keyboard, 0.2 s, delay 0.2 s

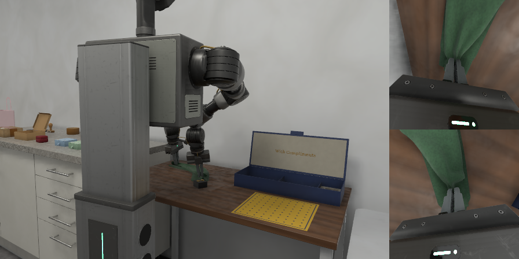R 36 393 1384, 14 97 21, 99 -13 -5, 4. L -100 394 1639, 14 97 21, -57 25 -78, 4. Base. Camera 420, 0 12 99, 100 -2 0

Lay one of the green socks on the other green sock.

R> z36 L> z36
